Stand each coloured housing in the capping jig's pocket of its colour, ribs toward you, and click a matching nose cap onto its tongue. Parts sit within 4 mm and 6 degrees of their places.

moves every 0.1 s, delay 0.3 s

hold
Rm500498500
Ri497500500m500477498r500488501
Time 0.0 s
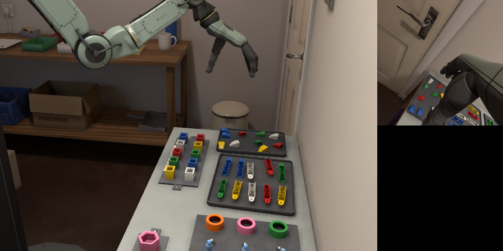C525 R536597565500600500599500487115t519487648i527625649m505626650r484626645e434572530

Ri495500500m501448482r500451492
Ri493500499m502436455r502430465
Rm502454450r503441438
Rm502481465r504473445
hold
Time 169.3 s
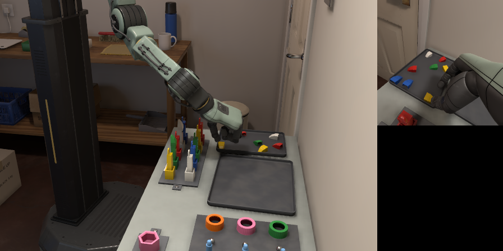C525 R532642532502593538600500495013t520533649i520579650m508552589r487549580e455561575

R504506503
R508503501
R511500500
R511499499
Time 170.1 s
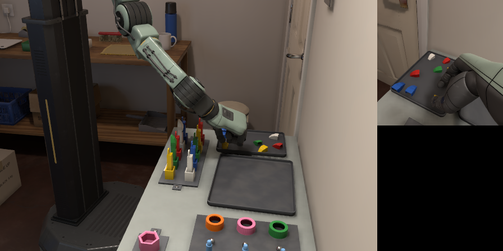C525 R537646536503590544600500493013t520533649i520579650m508552589r487549580e460557570

hold
hold
R496500500502503500500
R493500500504507499500
R492500500504508499500
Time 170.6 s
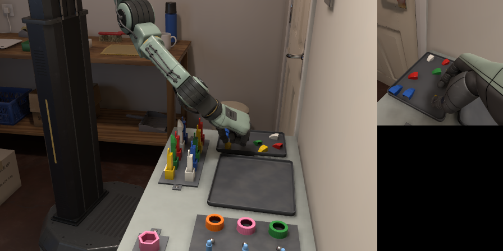C525 R538645536503590544600500493013t520533649i520579650m508552589r487549580e461556570

R493500499504507499500
R496503500503504500500
R499507500501502500500
R501507500
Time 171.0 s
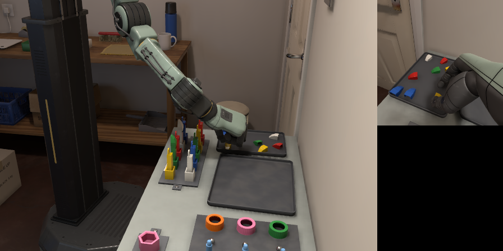C525 R536645536508588548599500484013t520533649i520579650m508552589r487549580e456560573

R500506500t500502500i500499500
R500504500t500506500i501495500
hold
R500501500t500505500i501495500
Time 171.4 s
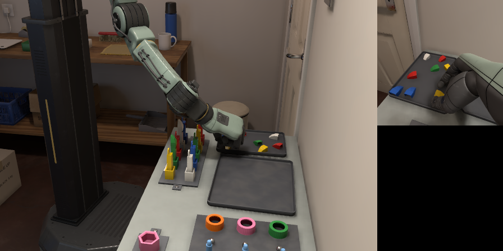C525 R535648536510587549598500481013t520533649i520579650m508552589r487549580e457559571

Rt500501500i500499500
Rt500505499i500496499m500500499r500500499
Rt500508497i501492497m500500496r500500496
R500500500t500511497i501490497
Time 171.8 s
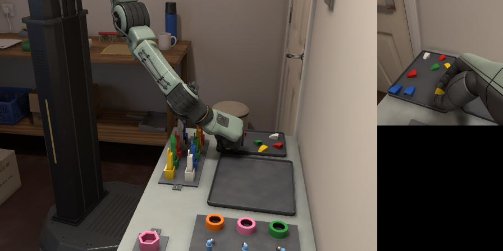C525 R535648536510587549598500481007t520538649i521575650m508552589r487549580e457558571

R499492500499501500500t500510497m500500496r500500496
R498484499498502500500t500507498i501494499m500500496r500500497
R496482498497504501500t501506499i501495499r500500497
R494483496495507502500t501504499m500500496r500501497
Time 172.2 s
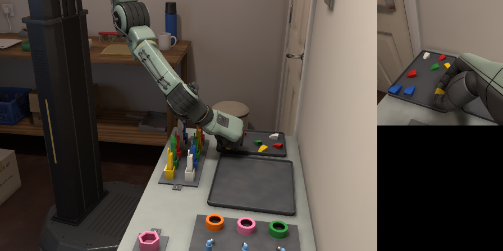C525 R535647535510587549598500480005t520539649i521574650m508552585r487549576e456560573

R494484496495508502500t501505498m500500496r500501497
R494484496495508502500t501507498i501493498r500501497
R494484495494508502500t501509498i501492498m500501497r500501497
R491483493492511503500t501509498i501491497
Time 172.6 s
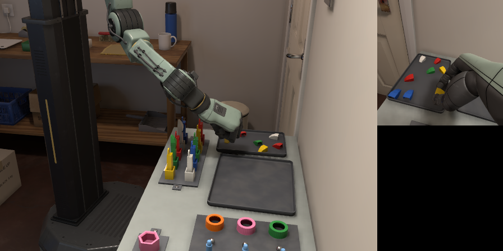C525 R533639534512590542596500471006t520539649i521575650m508553580r487550572e449567583

R488482490490515505500t501510497i501490497m500501498r500501498
R486481489490516506500
R484482487489518507500m500500499r500501499
R482486483488520509500
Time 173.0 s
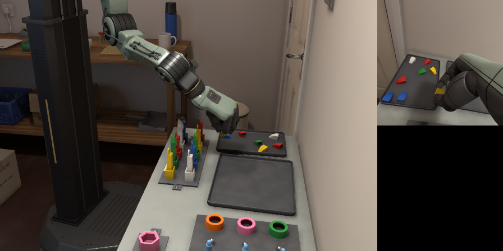C525 R529632529514595528589501454006t520539648i521574650m508554577r487551569e443572594

R480489480488521511500
R479491478488522512500
R479493478489523514500
R479493477490523515500
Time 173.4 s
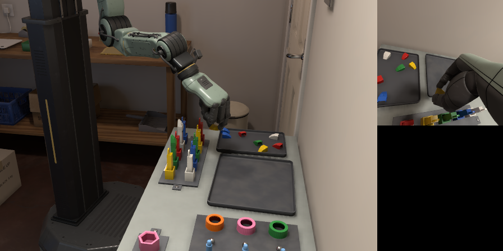C525 R520625521507600507571501430005t520540648i521574650m508554576r487552568e438574602

R478493474491524517500
R477494473492525518500
R478495472494525519500
R478496471496525520500
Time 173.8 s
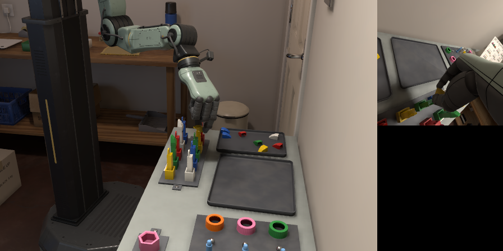C525 R510622510485599494541500409005t519540648i521574650m508554576r487552568e442573601

R480498473498523518500
R484501478499519515500
R486504482500515513500
R487505484501513511500
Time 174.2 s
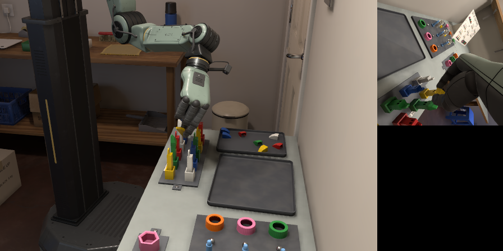C525 R499620498458591498505500400005t519540648i521574650m508554576r487552568e456567589

R490507487501511509500
R493508491501508506500
R496506495501504503500
hold
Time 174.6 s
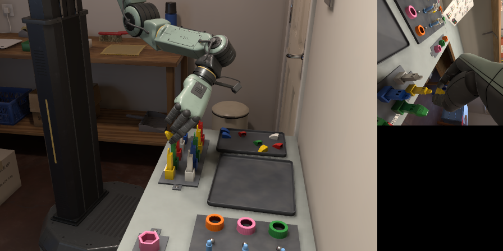C525 R493622491444582509483500401005t519540648i521574650m508554576r487552568e466558577

Rt502506499i501493498
Rt501504499i500496499m500500501r500500501
R500501501t502506499i501494499m500500502r500499502
R501505502498498501500t501509498i501492498m500500501r500499501
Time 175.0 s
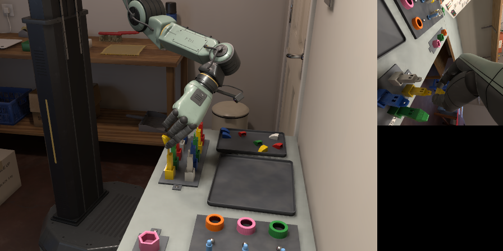C525 R492623490442581512480500402006t520539648i521574650m508554576r487552568e469555574

R501508503497498501500
R501510503498499500500i501490497m500500499r500501499
R502511501499499500500
R502511499m500500499r500501499
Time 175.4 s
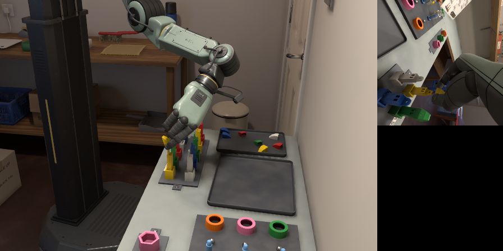C525 R492625491441581509482498402006t520540649i521575650m508554577r487551569e468556575

R502510499
R501509500
R501508500
R501503500
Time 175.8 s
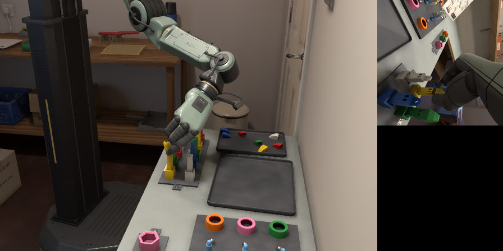C525 R492630491441580508482497402006t520539649i521574650m508554576r487552568e470554574

hold
R500500500t502511497i502489497
R500500500t502513496i502487496
Rt502511497i502489497m500501499
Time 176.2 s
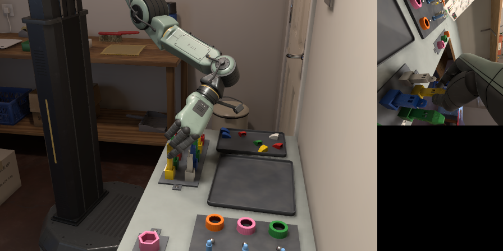C525 R493632491441581508483497402005t520539649i521574650m508554576r487552568e471553573

Rt502509498i501491498
Rt501506498i501494498
R500500500499500499500t500502499i500498499m500499501
R499500500499500498500t500499500i500500499
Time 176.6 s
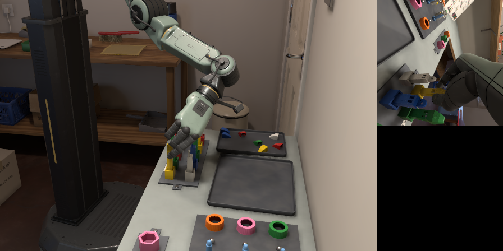C525 R493631491441581508483497402006t520540649i521574650m508554576r487552568e471554574

hold
Ri500501500
Rt500499500
Rt500497500i499503501
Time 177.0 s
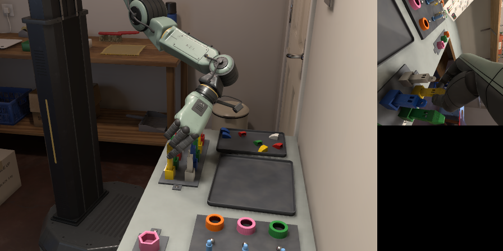C525 R493631491443582507482496402008t520538649i521575649m508553576r487552568e470555575

hold
R501498500t500497500i500502500m500500502r500499502
R503492500500500501500r500498506
R507486501m500499508r500499506
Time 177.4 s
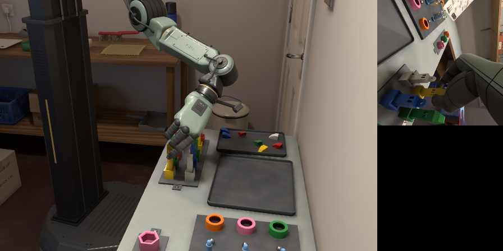C525 R493632491443582507482496402011t519535649i520578650m508553576r487552568e470555575

R513484504500496497500m500499505r500499507
R517484508500493493500r500499506
R519485513499491492500m500500503r500498505
R528490518500485491500
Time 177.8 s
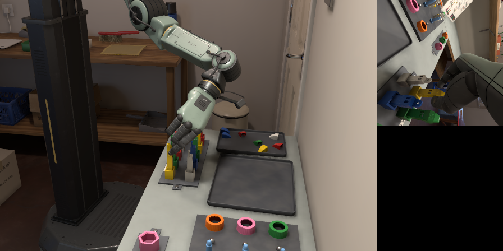C525 R496626491444582505485496401013t519534649i521579650m508552583r487550574e469556577

R536496524501479490500
R541499527501475491500m500500503
R546502530502472492500
R547504530504475490500m500500503
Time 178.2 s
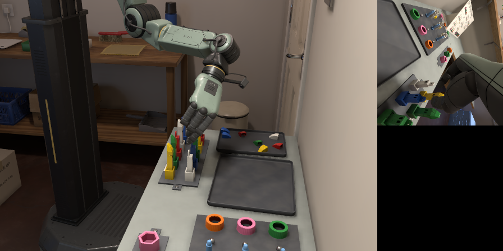C525 R509622499456590494507497400013t519534649i521579650m508552585r487548579e462564587

R546504529506480486500
R546505527510486480500
R544507527513491476500
R543512525514493476500
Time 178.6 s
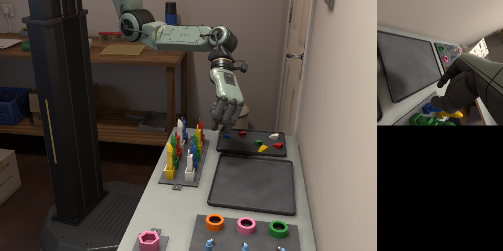C525 R530623512474596486543498410012t519534649i521579650m508552589r487548579e458568595

R541521523514493478500
R536528519512492483500
R528533514508492488500
R519529509505494493500
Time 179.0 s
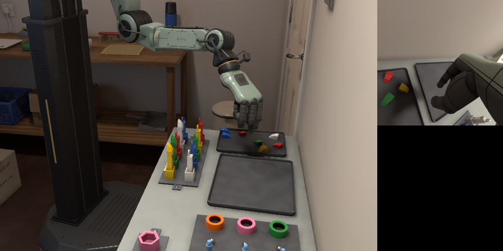C525 R551629524508600504554499416012t519534649i521579650m508552589r487548579e457569596

R510521505503497496500
R504511502502499497500
hold
hold
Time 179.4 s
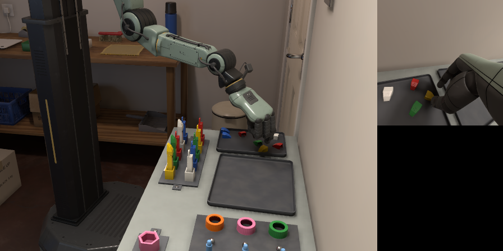C525 R560641529518597514562500421012t519534649i521579650m508552589r487548579e461566592

R500501500
hold
hold
R502502501
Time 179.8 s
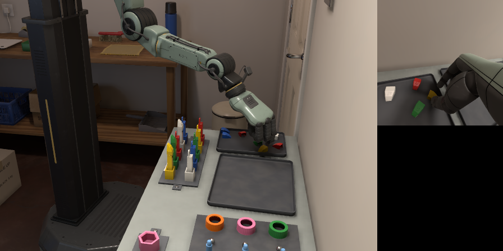C525 R560642529519597515562500421012t519534649i521579650m508552589r487548579e461566592

R504506503500499500500
R505509504
R505511503
R504511502
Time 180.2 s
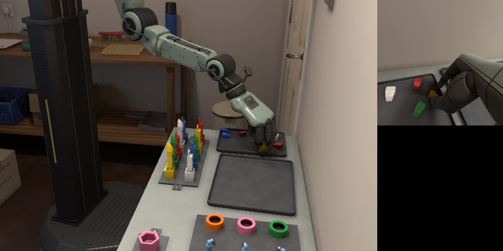C525 R561643530519597515562500422012t519534649i521579650m508552589r487548579e462566592

R502509501t500501500
R500506500t500504500i500497500
Rt500505500i500496500
R499502501t500505500i500496500
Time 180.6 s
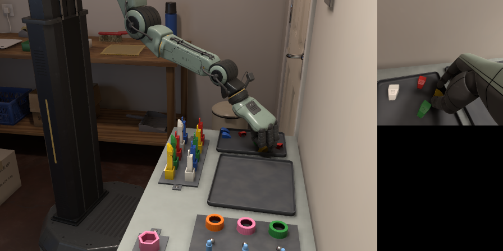C525 R563648531519597515562500422012t519534649i521579650m508552589r487548579e464564591

Rt500505500i500495500
R500502500t500501500i500499500
Rt500504499i500496499r500500499
R500502500t500508497i501493497m500500497r500500497
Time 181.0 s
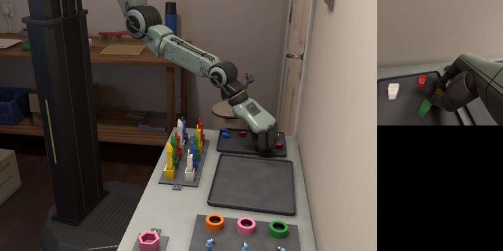C525 R563648531519597515562500422007t520538649i521575651m508552589r487548579e464564590

R499496501499500501500t501511497i502491497m500500496r500500496
R498488501499501501500
R494480501497505504500t501507498i501493498m500500496r500500497
R486476501494509510500t501506499i500494499m500500496r500500497
R479474502492513514500m500500496r500500497
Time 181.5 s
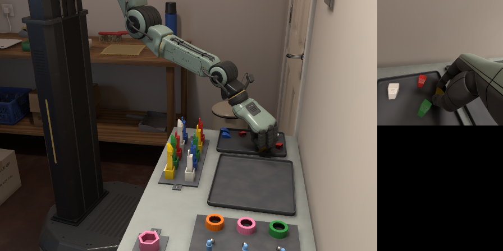C525 R563647531518597514562500422005t519539648i521574650m508552586r487548576e463565592

R471473501490516517500t501508498i501492498m500500496r500501497
R464474500490519521500t501509497i501491497m500500496r500501497
R459476499491521523500t501510497m500500496r500501497
R456477498492521525500m500501497r500501497
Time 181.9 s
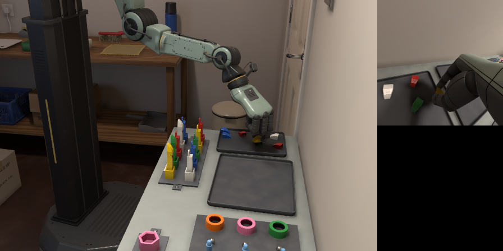C525 R555636531505600503549500413005t519539649i521574650m508552581r487548572e460568599

R454478497495521526500r500501498
R454479496497522527500m500501499r500502499
R455487496499521526500
R460497496501519524500
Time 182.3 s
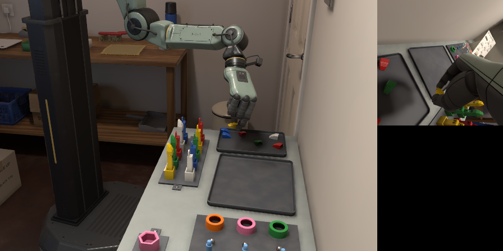C525 R534626530471595494520500402005t519539648i521574650m508553577r487550569e465566600

R471504496501513518500
R483508498501508511500
R491507500t501508498i501492498r500500499
R497502500t501505499i500495499
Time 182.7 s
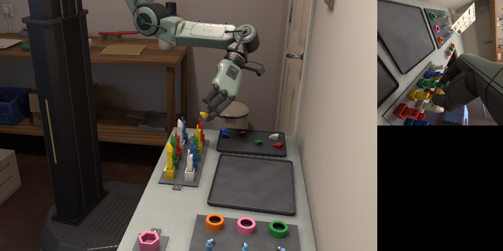C525 R515621529439579506490500401006t519539648i521574650m508554576r487552568e474561594

Rt501504499i500497499m500500502r500499501
Rm500500503r500499503
Ri501495499
R501505500500501501500t501508498i501491498r500500501
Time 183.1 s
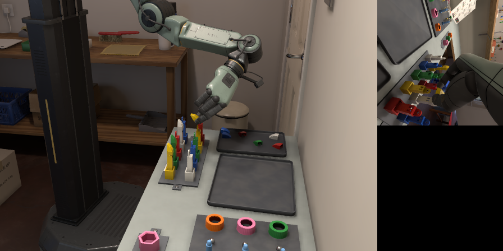C525 R511623528435575509485500401006t519539648i521574650m508554576r487551567e475559593

R501509501499501501500m500500499r500501499
R502511501499501500500t501509498m500500498r500501498
R502511500
R503510499m500500498
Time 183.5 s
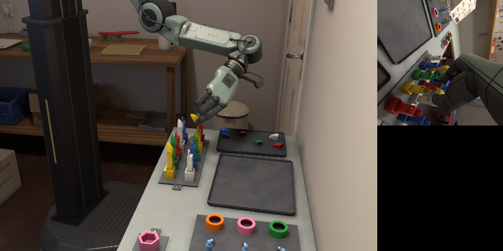C525 R512625528434575510485500401006t520539648i521574650m508554579r487551570e477558592

R503511499
R502509500
R501507500
hold
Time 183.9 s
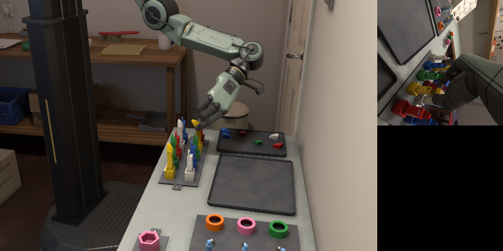C525 R512629528434575510484499401006t520539649i521574650m509554576r487552568e480556590

hold
hold
R500500500500500499500t501507498i501492498r500500499
R500500500500500498500t501503499i501497499
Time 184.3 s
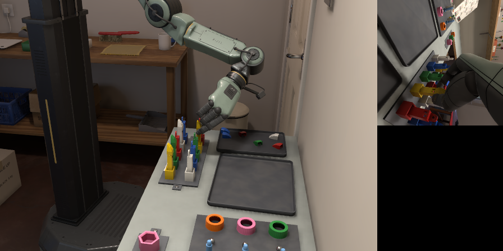C525 R513632528434575510484499401005t520540649i521574650m509554576r487552568e481555590

Rt500499500i500501500r500500501
Rr500500501
Rt500499500i500501500
R500500500t500499500i500501500
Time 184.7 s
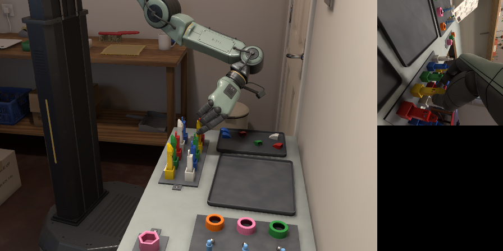C525 R513632528436576510484499401006t519539648i521574650m509554576r487552567e480556591

Rt500498500i499502500
R500498500t500497500i499503500
R500491500t500497500m500500502r500499503
R501485501500498501500i500501500m500497505r500498506
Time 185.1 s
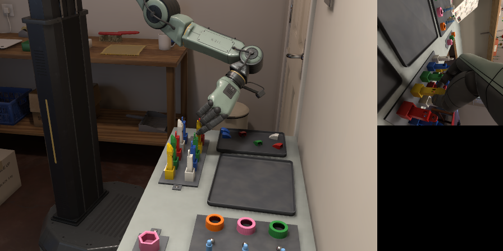C525 R513632528436576510484499401009t519537649i521576650m509554576r487552568e480556591

R504485504500492500500m500498507r500497508
R506487507500486499500m499500509r500499506
R506488509500483498500r500499505
R508492511500479496500t500499500m500501505
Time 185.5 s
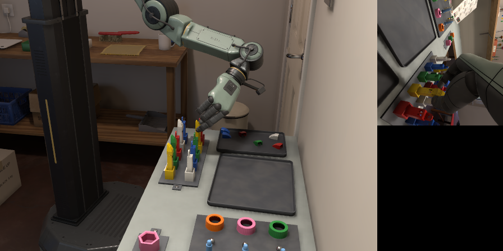C525 R514627528435576508487499401012t519534649i520579650m509552579r487550573e476559593

R512496513500473495500
R514501516501469494500m500500503r500500501
R516506519503467494500
R518510520504465494500
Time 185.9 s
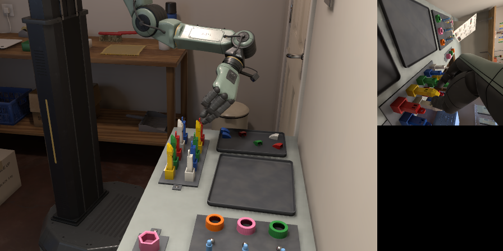C525 R517623532440579489517499401013t519534649i521579650m508552587r487548579e463568603

R520513520504465494500
R519514519505465495500
R519515518506466495500
R518514517506468495500
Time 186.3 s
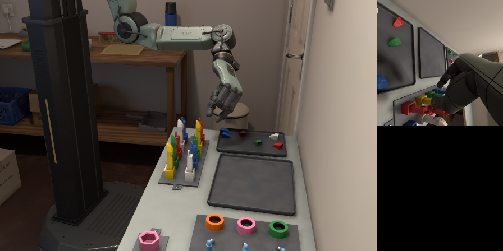C525 R526626539458584466563500423013t519533649i521579650m508552590r487548580e445574611

R516512514505471497500
R515511513505474498500
R514511512506475498500
R514510511506476498500
